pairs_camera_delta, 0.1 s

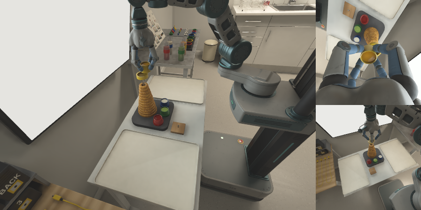R -57 -184 662, 6 74 67, -81 -36 47, 41, tips 0 -29 157, 30 0 157, 0 31 157, -30 0 157. Base. Camera 632, -6 -74 -67

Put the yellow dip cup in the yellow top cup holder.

position x=-22 y=-1 z=+9 rotation rx=+0.1 ry=-0.2 rz=+0.2 grip=-15 thumb thumb_x=+0 thumb_y=+10 thumb_z=-4 index index_x=-15 index_y=+0 index_z=-6 middle middle_x=+0 middle_y=-14 middle_z=-5 ring ring_x=+17 ring_y=+0 ring_z=-6 | base forward=+0 left=+0 turn_left=+0.0
